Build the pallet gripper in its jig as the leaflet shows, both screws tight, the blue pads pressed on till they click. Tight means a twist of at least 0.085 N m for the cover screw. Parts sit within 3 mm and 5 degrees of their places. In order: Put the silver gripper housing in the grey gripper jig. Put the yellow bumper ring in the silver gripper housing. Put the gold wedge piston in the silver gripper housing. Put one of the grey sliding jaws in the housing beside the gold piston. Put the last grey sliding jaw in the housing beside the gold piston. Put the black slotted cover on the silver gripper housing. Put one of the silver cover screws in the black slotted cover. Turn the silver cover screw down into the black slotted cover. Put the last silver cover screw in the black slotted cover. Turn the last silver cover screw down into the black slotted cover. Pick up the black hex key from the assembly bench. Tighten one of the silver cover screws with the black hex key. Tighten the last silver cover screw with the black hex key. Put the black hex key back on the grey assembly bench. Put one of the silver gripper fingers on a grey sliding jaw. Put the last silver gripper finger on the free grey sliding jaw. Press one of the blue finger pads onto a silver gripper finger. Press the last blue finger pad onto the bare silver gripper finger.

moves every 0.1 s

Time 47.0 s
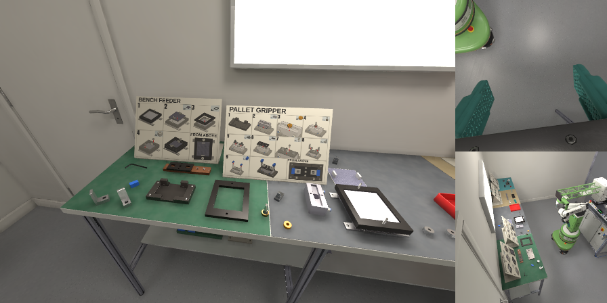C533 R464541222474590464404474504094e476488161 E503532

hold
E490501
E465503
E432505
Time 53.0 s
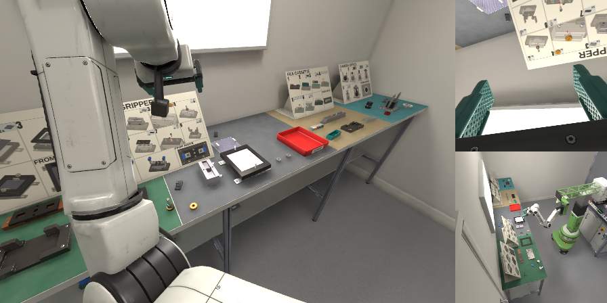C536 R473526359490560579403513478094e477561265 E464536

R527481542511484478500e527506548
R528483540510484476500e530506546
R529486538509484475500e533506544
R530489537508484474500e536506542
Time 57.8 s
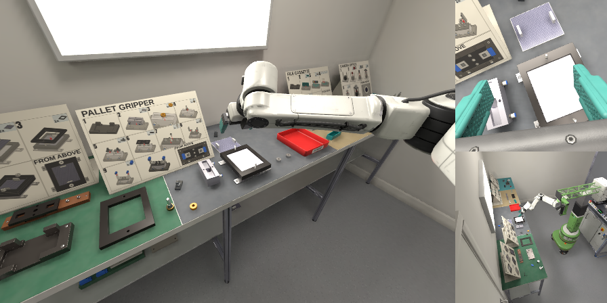C536 R509568384481579559595501530094e599530316 E464536

R502502499
hold
hold
hold
R500498500
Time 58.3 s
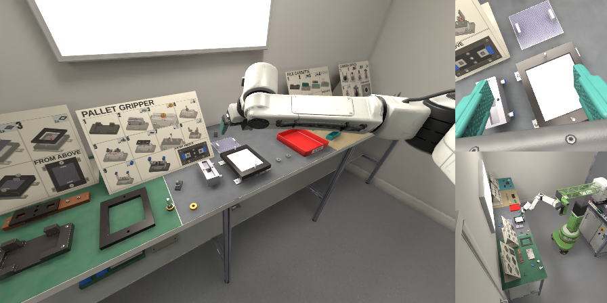C536 R510568384481579558595500531094e599530316 E464536

R500495500e500495500
R500488500e500488500
R500481500e500481500
R500475500e501476500
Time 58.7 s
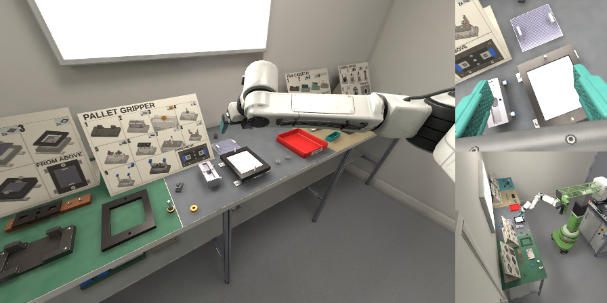C536 R510567384481579558595500531094e599529316 E464536

R500475500e501476500
R501477499e500479500
R501478499e500480500
R500476500e500477500
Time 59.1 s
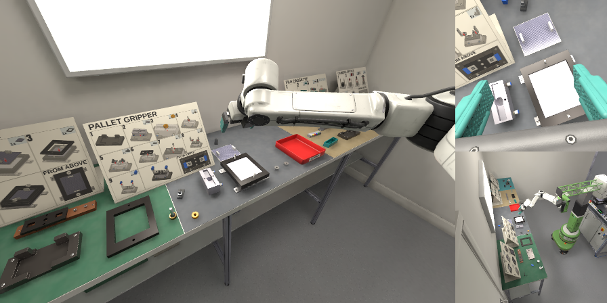C536 R510567384481579558595500531094e599529316 E464536

R500479500e500479500
R500483500e500483500
R500485500e499484501
R500481500e500481500
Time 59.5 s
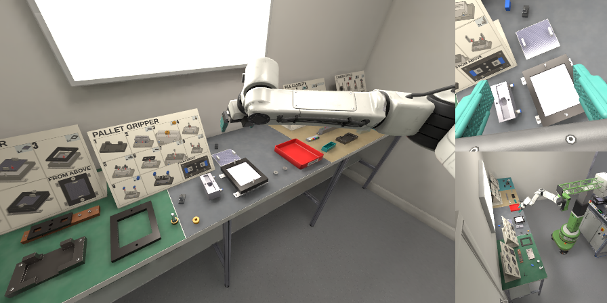C536 R510566384481579558595500531094e599529316 E464536

R500481500e500481500
R500487499e500485500
hold
hold
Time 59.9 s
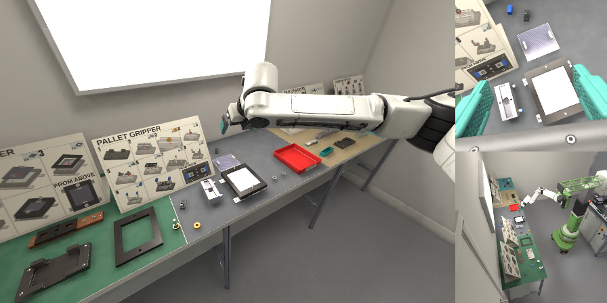C536 R510568384481579558595500531094e599530316 E464536

R500500500
hold
hold
hold
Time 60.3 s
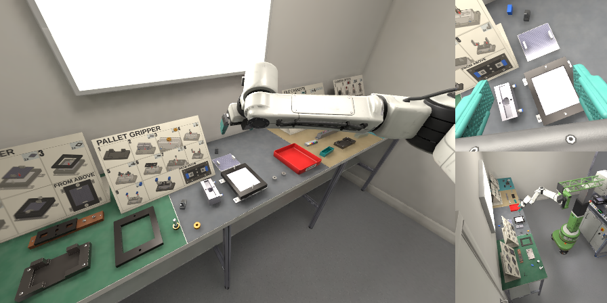C536 R510568384481579558595500531094e599530316 E464536

B502504500
B508513500
B515525500
B521536500
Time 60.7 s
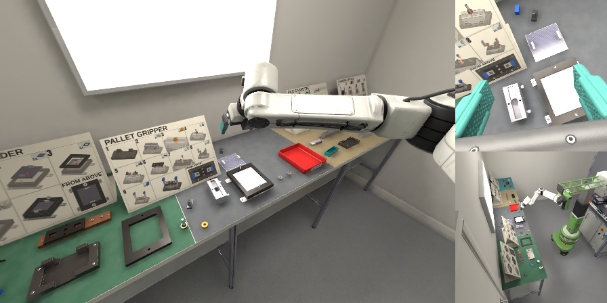C536 R509568384481579558595500531094e602530316 E464536

B526543500
B528546500
B528547500
B526545500
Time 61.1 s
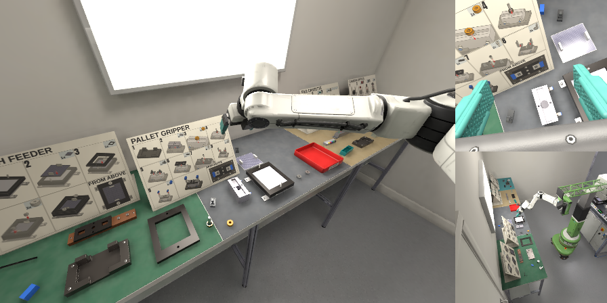C536 R510568384481579558595500531094e602530316 E464536

B523538500
B517528500
B509516500
hold
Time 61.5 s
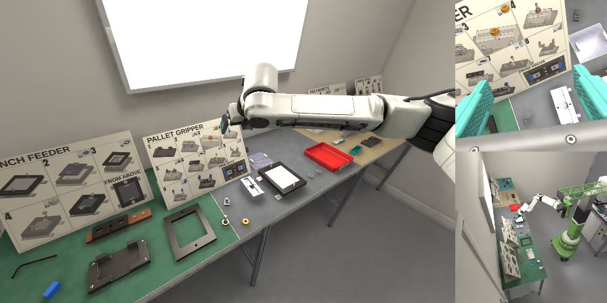C536 R510568384481579558595500531094e600530316 E465536

hold
hold
hold
hold
hold
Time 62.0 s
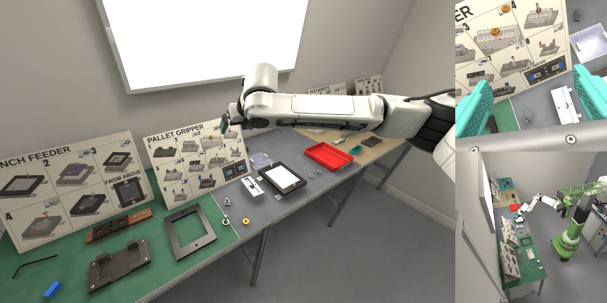C536 R510568384481579558595500531094e599530316 E464536

R504513499496499499484 B500500500
R508527499491498497500
R512541498486497495500
R515548497484496494500
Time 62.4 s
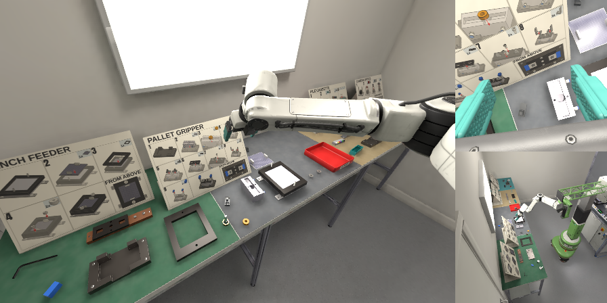C536 R512578384483586548594500533084e599532316 E464536

R516552497483496494500
R516552497482496493500
R517552497482496493500e485511506
R517551497483496493500
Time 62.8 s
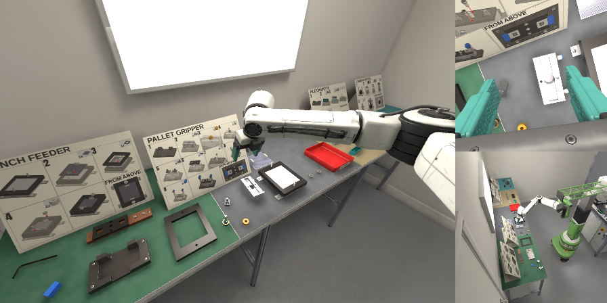C536 R519601383490597524592500539078e595538318 E464536

R516549497484496493500
R515546497485496493500
R511540497489497495500
R507533498494498496500
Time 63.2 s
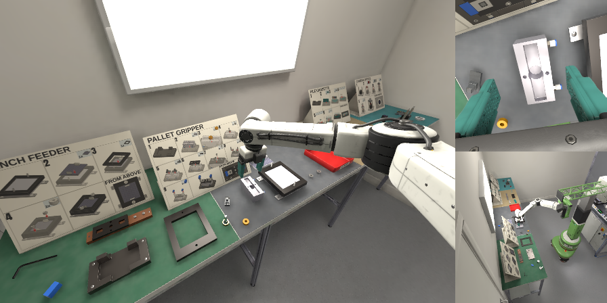C536 R526621381498600502590501544078e586546320 E464536

R503523499
R501515500499500499500e495505500
R500507500
hold
